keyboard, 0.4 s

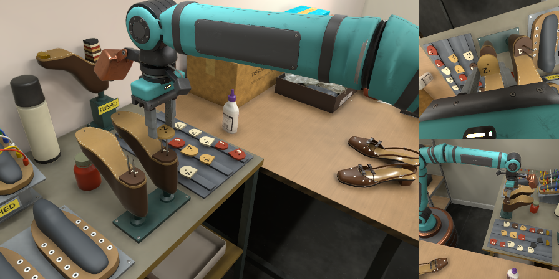R -93 399 615, 0 100 0, -62 0 -78, 43. Base. Camera 622, 2 57 82, 100 -3 0

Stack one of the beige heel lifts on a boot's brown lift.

> f23 x8
